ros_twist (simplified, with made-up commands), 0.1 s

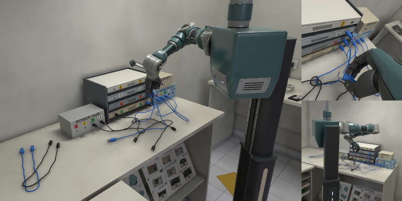R 313 -416 183, 18 -7 -98, -36 -93 0, 9, tips 15 34 124, 24 58 125, 7 59 125, -10 43 56, -22 42 51. Base. Camera 427 785 639, -10 -92 -38, -99 11 -1

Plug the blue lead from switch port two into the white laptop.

twist: {linear: {x: -0.120, y: -0.151, z: 0.063}, angular: {x: -0.03, y: -0.02, z: -0.82}}
gripper: {position: 0.000}
thumb: {thumb_x: -0.005, thumb_y: -0.015, thumb_z: 0.010}
index: {index_x: 0.000, index_y: 0.000, index_z: 0.000}
middle: {middle_x: 0.000, middle_y: 0.000, middle_z: 0.000}
ring: {ring_x: 0.000, ring_y: 0.000, ring_z: 0.000}
little: {little_x: 0.000, little_y: 0.000, little_z: 0.000}
cmd_vel: {linear: {x: 0.000, y: 0.000}, angular: {z: 0.00}}
